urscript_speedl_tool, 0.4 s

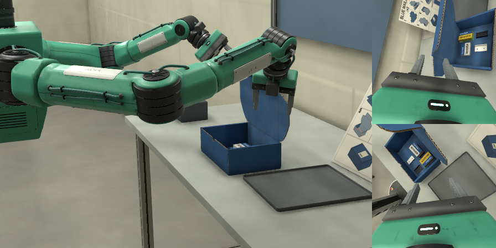R 221 388 1553, 1 88 47, 96 13 -25, 79. L 143 331 1895, 71 57 -41, -68 70 -22, 50. Base. Camera 602, -1 27 96, 100 3 0

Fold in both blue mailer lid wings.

speedl(in_tool([0.059, 0.084, -0.049, 0.27, 0.14, -0.61]), a=5) # right
rq_move(82) # right
speedl(in_tool([-0.074, -0.004, -0.020, -0.56, 0.00, -0.43]), a=5) # left
rq_move(140) # left
set_base([0.000, 0.000, 0.000])
